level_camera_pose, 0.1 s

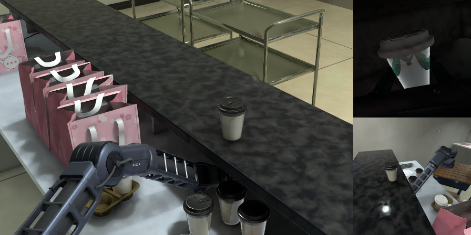R 244 999 1425, 99 2 14, 14 0 -99, 72. Camera 1884, -2 48 88, 100 5 0
R561750606599502514514500401072

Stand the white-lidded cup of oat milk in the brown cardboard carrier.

R562749607599499514514500401068
